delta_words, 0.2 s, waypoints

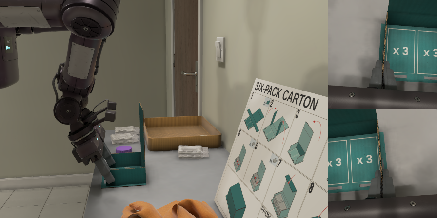R -148 348 860, 45 89 5, 12 0 -99, 2. L -166 348 995, 45 89 6, 12 0 -99, 2. Base. Camera 373, 0 19 98, 100 2 0

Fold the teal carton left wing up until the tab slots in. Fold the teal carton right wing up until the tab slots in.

R right 1 down 2 tipaway 0 open 16 L right 1 down 2 open 16 B500500500
